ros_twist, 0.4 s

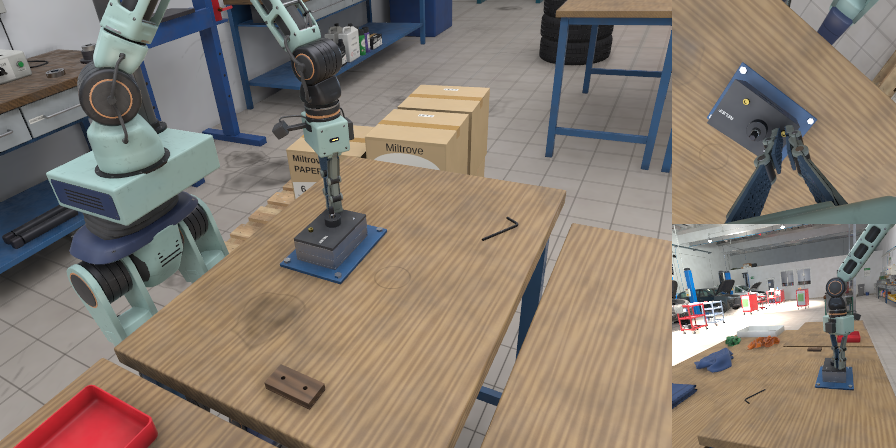R 402 157 963, -1 0 -100, -79 61 1, 8. Base. Camera 928 -588 1477, -49 69 -53, 85 52 -11

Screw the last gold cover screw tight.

twist: {linear: {x: 0.000, y: -0.001, z: 0.002}, angular: {x: -0.01, y: 0.00, z: 1.71}}
gripper: {position: 0.023}
cmd_vel: {linear: {x: 0.000, y: 0.000}, angular: {z: 0.000}}
